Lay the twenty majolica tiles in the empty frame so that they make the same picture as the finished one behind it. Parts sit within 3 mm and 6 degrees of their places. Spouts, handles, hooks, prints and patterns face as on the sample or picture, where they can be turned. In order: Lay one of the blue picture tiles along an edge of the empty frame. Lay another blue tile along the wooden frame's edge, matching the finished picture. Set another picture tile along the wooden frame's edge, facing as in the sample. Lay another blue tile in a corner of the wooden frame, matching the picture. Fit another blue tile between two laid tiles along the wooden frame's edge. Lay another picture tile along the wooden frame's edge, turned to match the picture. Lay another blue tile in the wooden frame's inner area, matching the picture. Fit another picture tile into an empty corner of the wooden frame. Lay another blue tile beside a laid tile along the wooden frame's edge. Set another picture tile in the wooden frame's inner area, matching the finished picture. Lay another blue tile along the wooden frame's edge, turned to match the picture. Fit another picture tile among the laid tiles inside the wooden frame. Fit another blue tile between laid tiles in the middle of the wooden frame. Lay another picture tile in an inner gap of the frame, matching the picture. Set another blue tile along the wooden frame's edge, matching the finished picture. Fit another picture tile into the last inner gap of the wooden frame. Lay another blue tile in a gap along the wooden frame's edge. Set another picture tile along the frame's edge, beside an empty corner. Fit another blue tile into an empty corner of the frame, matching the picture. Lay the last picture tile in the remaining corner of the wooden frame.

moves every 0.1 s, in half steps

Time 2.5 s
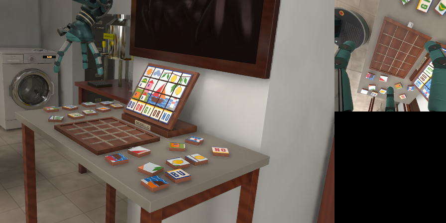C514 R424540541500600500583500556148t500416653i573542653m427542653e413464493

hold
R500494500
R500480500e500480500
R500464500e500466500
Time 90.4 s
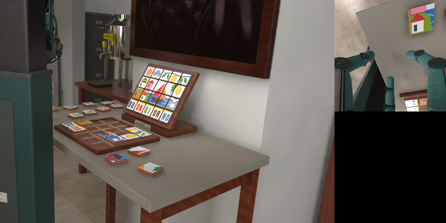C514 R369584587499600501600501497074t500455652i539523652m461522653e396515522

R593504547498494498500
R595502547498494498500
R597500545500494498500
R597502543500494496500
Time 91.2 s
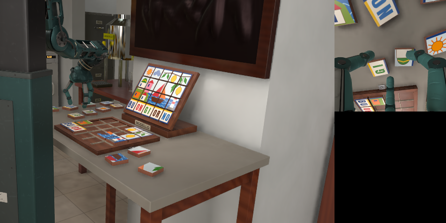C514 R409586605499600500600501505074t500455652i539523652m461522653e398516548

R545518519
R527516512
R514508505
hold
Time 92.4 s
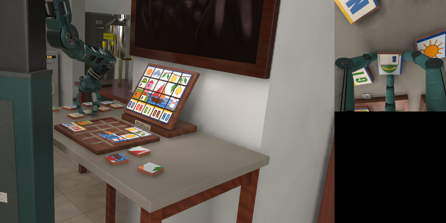C514 R416595609500600500600500507061t500461652i534520652m467519652e404514556

Rt500505500i496497500m504497500
Rt500502499i497498499m503499499
Rt500505499i492495498m507496498
Rt500509497i487493496m510494496
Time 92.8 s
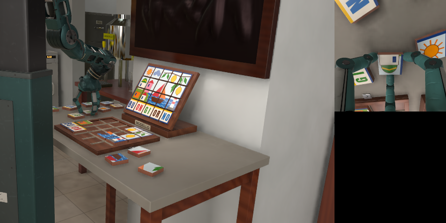C514 R416595609500600500600500507056t500463652i533519652m471517652e404514556

Rt500510497i487492496m510494496
R500498500m509495497
R500482500
R500466498500498498500
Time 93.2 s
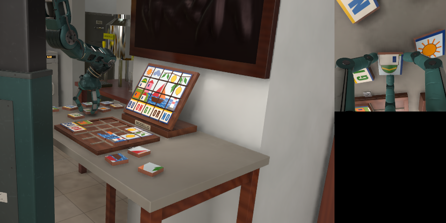C514 R416593609500600500600500508055t500463652i533519652m471517651e403514556

R503468492502492498500
R505474486506486496500
R508474479515476491500
R508474471521468484500
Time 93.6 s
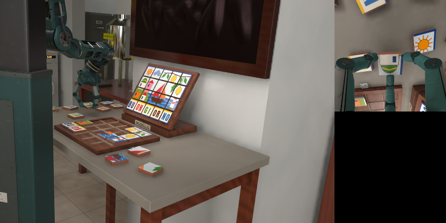C514 R418586605505600509597494522055t500463652i533519652m471517651e400515550

R511474463524462478500
R511476459522458476500
R513482457516454475500
R515488455512450475500
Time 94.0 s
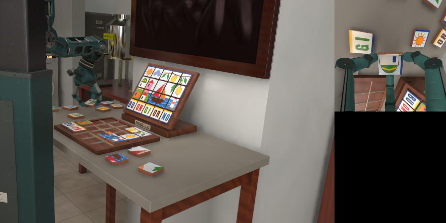C514 R421582596516595527582472549055t500463652i533519652m471517651e392516535

R518494453506448474500
R520496453500448476500
R520498453494448479500
R518500453487446481500
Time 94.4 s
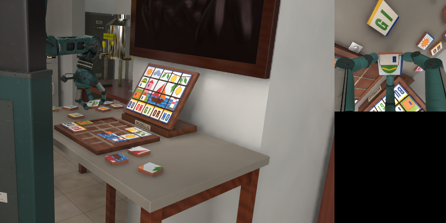C514 R425581586519592534551461577055t500463652i533519652m471517651e386515527

R518502453483446485500i488492496
R519506455481448491500i488491496
R519508457476450496500i488491496
R517510459474450500500i488491496
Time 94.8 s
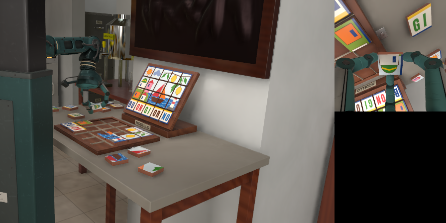C514 R429582576512596525513473595055t500463652i532519652m471517651e384515526

R517512463473454506500i488491496m508496498
R516514469473460510500i488491496
R514514475473466516500i488491496
R509514481475474518500i488491496m509495498
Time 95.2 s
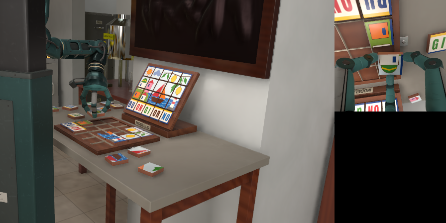C514 R432585568497600508486492599055t500463652i532519652m471517651e387516531

R507510486483482515500i488491496
R505506490489488509500i488491496
R502502496496494504500i488491496
R500500498i488491496
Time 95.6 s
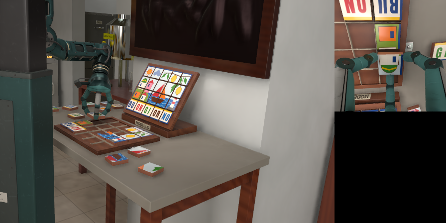C514 R432587567491600500479498598055t500463652i532519652m471517652e391516535

Ri488491496
R500500500500500500500i488491496
R500502500i488491496
R500514500i488491496
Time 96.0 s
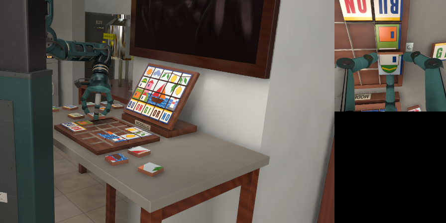C514 R432587566491600500479498598055t500463652i532519652m471517652e391516535

R500524500i488491496
R502522500i489490496
R504514500i489490496
R506506500i489490496
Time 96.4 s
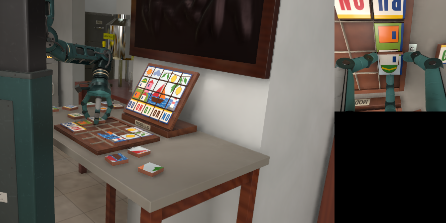C514 R433591566491600500479498598055t500463652i532519652m471517652e392516536

R506504500t500507498i491493497m506497498
R502504500500500494500t500502499i497497499m502499499
R498504500501500490500t500499500i501500500m499500500
R498502498503500492500t500499500i501501500m499501500
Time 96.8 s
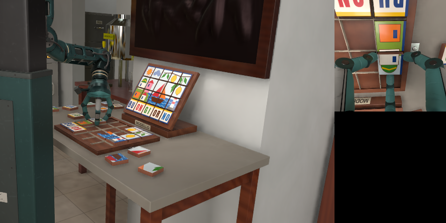C514 R433592566495600501479498598058t500462652i534519652m470517652e391516535

Rt500498500i501501500m498501500
Rt500498500i502501500m498501500
Rt500496500i503502500m497502500
Rt500498500
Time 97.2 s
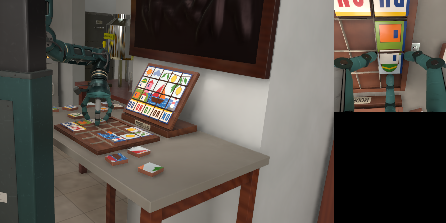C514 R433592566496600502479498598064t500459652i536521652m468519652e390516535

Ri501501500m495503500
Rt500499500
hold
R500498500
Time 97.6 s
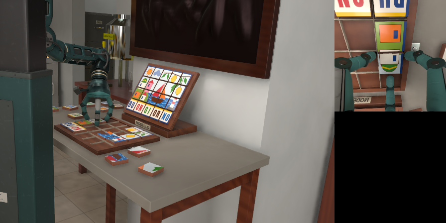C514 R433592566496600502479498598068t500458652i537521652m464521652e390516535

R500480500
R498462504
R497468516500490500500
R498484530500478500500t500497500i503501500m497502500
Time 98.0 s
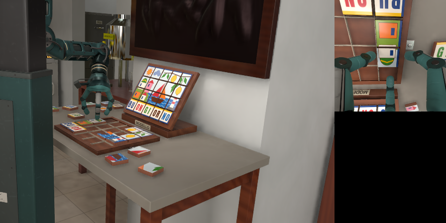C514 R433586569496600501474497596068t500457652i537521652m463521652e390516534

R498492550500464498500
R497492568500452498500
R496494580502444498500
R497496588502440498500
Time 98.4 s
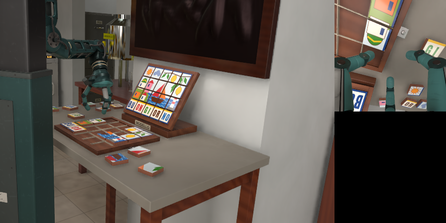C514 R432585584497600501440498580074t500455652i539523652m461523652e394516538

R497498590502438498500
R499498592502438498500
R501498594502440498500
R505498595502440498500
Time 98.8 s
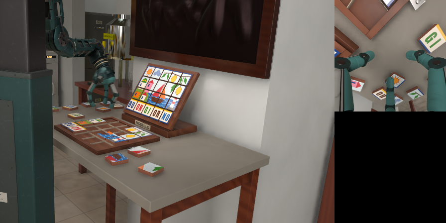C514 R432584605498600500410498543074t500455652i539523652m461523652e397516549

R511498593502440498500
R515500593502440498500
R521500592502440498500
R528500586500440500500
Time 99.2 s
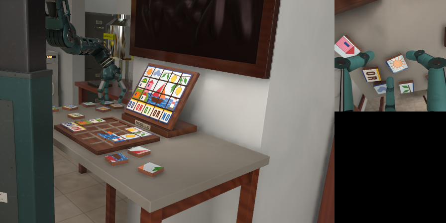C514 R437584625499600500400499498074t500455652i539523652m461523652e400513562

R540500577500440500500
R555502566502442498500
R569508543502450498500
R579512518502458500500
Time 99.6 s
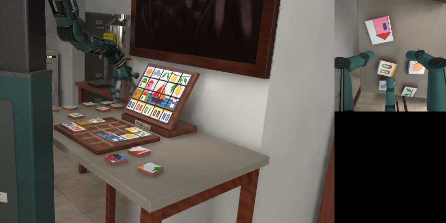C514 R449586638500600499409499457074t500455652i539523652m461523652e407508572

R577516492502468500500
R564518475502480498500
R546516471502488498500
R530512476502494500500
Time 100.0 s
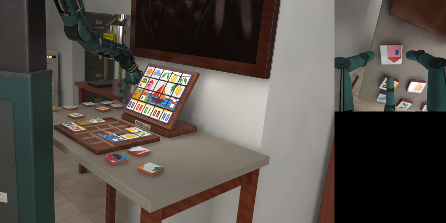C514 R462589633500600500417500445074t500455652i539523652m461523652e414507572

R515506487500498500500
hold
hold
hold
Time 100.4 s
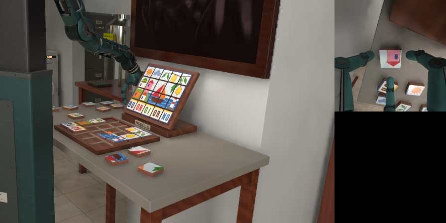C514 R463590632500600500417500444074t500455652i539523652m461523652e415507571

R498520500t500501500i499499500m501499500
R498536500500498500500t500503500i496498500m504498500
R500528500t500501500i498499500m501499500
R502512502t500506500i494497500m505497500
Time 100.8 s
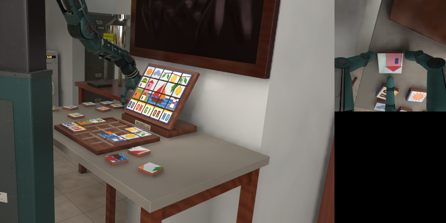C514 R463595632500600500417500444070t500457652i537521652m463522652e417505574

R500506500t500511500i491495500m509495500
Rt500503500i496498500m504498500
Rt500505499i492495498m508495498
Rt500508498i487493496m510494497
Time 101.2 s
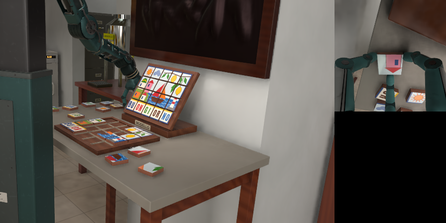C514 R463596632500600500417500444057t500462652i532519652m470517651e417505575

hold
Rt500511497i487493496m509495497
R500496500m508495498
R500480500
R498466502m508495498
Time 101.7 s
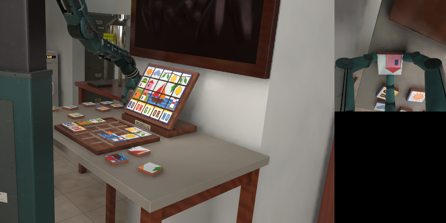C514 R463594633500600500417500444055t500462652i532518652m472516651e417506573

R483468509500504500500
R467476518500508500500
R450478524500510500500
R438478525500514500500
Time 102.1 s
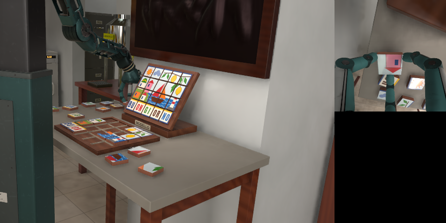C514 R456588636500600500415500448055t500462652i532518652m472516651e412508572

R429482511500524502500
R423486488500534502500
R431492457500542502500i488492496m508494497
R443496430500550504500i488491496m508494497
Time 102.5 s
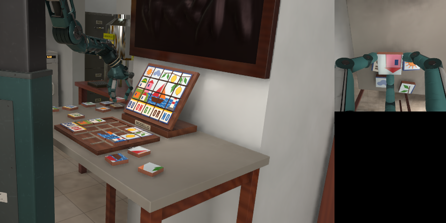C514 R441584634500600500405500470055t500462652i532518652m472516651e404511567

R456500414502556506500i488491496m508494497
R469500411502556506500i488491496m508494497
R479502410499556508500i488491496m508494497
R487502411497556508500i488491497m508494498
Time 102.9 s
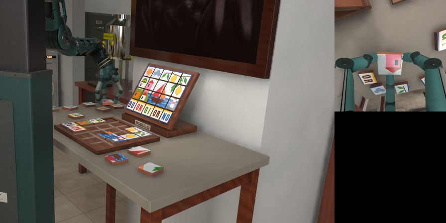C514 R433584614496600503401496512055t500462652i532518652m472516651e398515553

R495502411497556508500i488491497m508494498
R503500410497556508500i488491496m508494497
R511500409497554508500i488491496m508494497
R517502407495554508500i489491496m508494497
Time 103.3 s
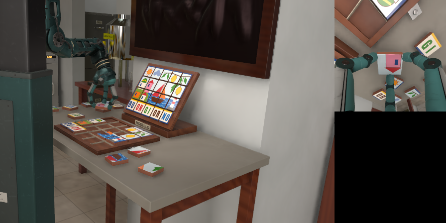C514 R433584594492600505416491553055t500462652i532518652m472516652e395516542

R521504407495556508500i489490496m507494497
R523504405495556508500i489490496m507494497
R525504406495556508500i489490496m507494497
R525504406493554508500i489490496m507494498
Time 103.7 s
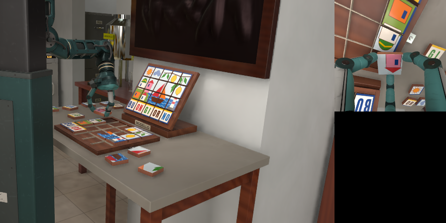C514 R438585573488599507446488583055t500462652i532518652m472516651e391516536

R524504416493548508500i489490496m507494498
R521504431494540506500i489490496m507494498
R516504451496528504500i489490496m507493497
R510502469496518504500i489490496m507493497
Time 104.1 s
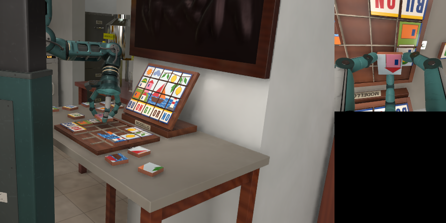C514 R442586558485599508475489596055t500462652i532518652m472516652e391516537

R505502484498510502500i489490496m507493497
Ri489489496m507494498
Ri489489496m507494498
R500498500i489489496m507494498
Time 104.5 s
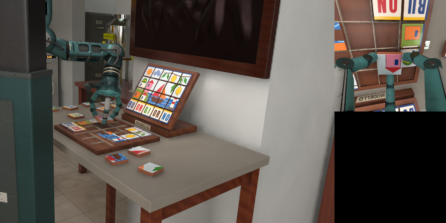C514 R442586556484598508480489597055t500462652i531518652m472516652e391516537

R500500500i489489496m507493497
R500512500i489489496m507493497
R500524502500498498500i489489496m507493497
R502522502i489489496m507494498
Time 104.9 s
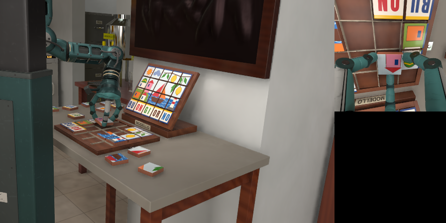C514 R442590556485599508479489597055t500462652i531518652m472516652e391516537

R502516500i489489496m507494498
R504508498i489489496m506494498
R506504498t500508498i492492497m505495498
R504502500t500503499i497497499m502498499
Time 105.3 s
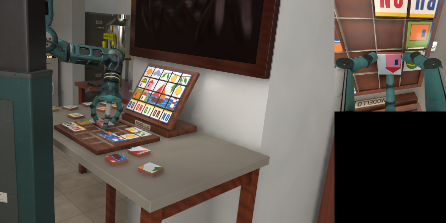C514 R443591556485599508479489597055t500462652i532518652m471516652e392516538

R502502500t500499500i501500500m499500500
Rt500499500m499501500
R500500500t500498500i501501500m498501500
Rt500498500i502501500m498501500
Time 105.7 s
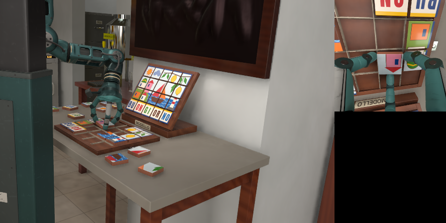C514 R444592556485599508479489597059t500460652i534519653m470517652e392516538

Rt500496500i503502500m496502500
Rt500497500
Rt500499500i502501500m495503500
hold
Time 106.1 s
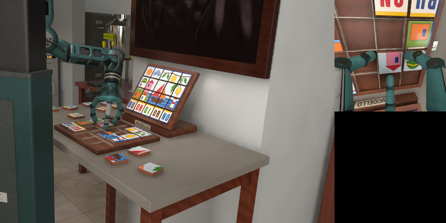C514 R444592556485599508479489597067t500457652i536521653m465520652e392516538

hold
R500476500
R498456502
R493468514502490498500
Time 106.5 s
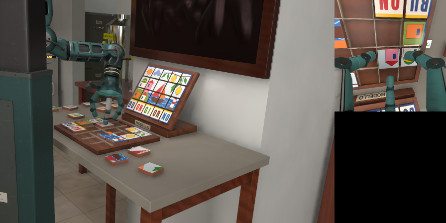C514 R443586556485599508478489597068t500458652i536521653m464521652e391516537

R488486527502476496500t500497501i503502500m497502501
R481494545502462494500
R475496560503452492500
R469498572505444490500t500499500
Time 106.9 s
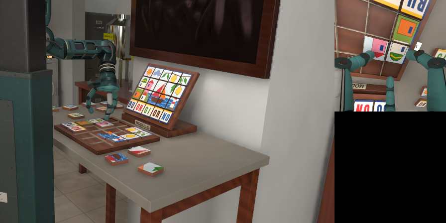C514 R439584567489599505448490585074t500455653i539523653m461522653e389516535

R466498578505438490500
R466498580505434492500
R466500580505434492500
R466500582505434492500
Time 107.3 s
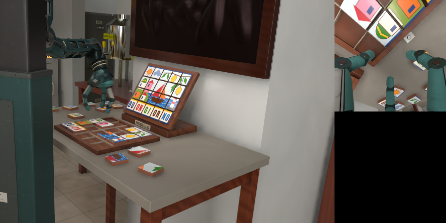C514 R431584585494600503413493549074t500454653i539523653m461523653e391516533

R466500582502436494500
R466500582502436496500
R466500580502434496500
R466500582502434496500
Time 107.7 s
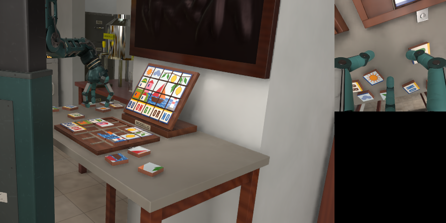C514 R424584603497600501400497501074t500454653i539523653m461523653e394516538

R466500580502434496500
R466500580502434496500
R466500580500436498500
R466502580500436498500
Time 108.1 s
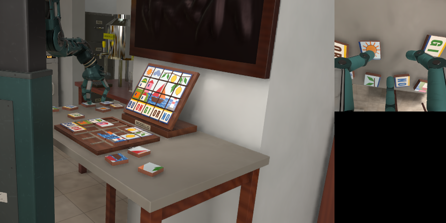C514 R416584621499600500412499452074t500454653i539523653m461523653e395516546

R468502580502434498500
R468504578502436500500
R468508576500438500500
R471514566500444500500
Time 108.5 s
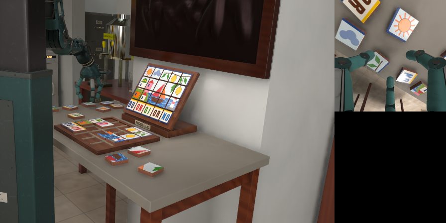C514 R409586638500600499445499417074t500454653i539523653m461523653e395514558

R478518556502454500500
R485518539502468500500
R490514525502478500500
R495508512
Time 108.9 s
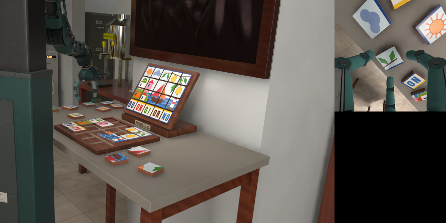C514 R406590646500600500465500406074t500454653i539523653m461523653e396512566

hold
R500498500
R500498500500500500500
hold
R500504500t500501500i499500500m501500500
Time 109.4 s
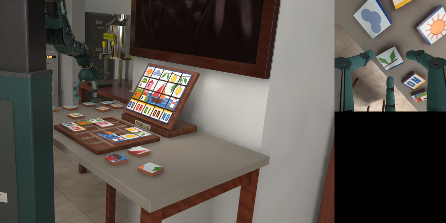C514 R406590646500600500465500406074t500454653i539523653m461523653e396512567

R498518500t500505499i495497499m505497499
R498532500t500503500i498499500m502499500
R500528500500498500500t500507500i494497500m506497500
R500516500t500505500i492495500
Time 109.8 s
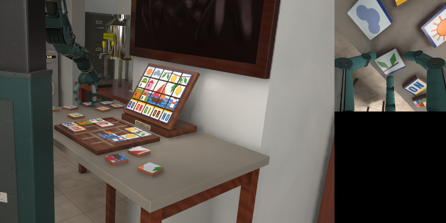C514 R406595646500600500466500406066t500459653i536521652m464521653e396511569

Rt500505500i496498500m505497500
Rt500501500i496498500m501500500
R500500498t500502499m503498499
Rt500506498i493496498m508495497
Rt500511497i489494496m513492496
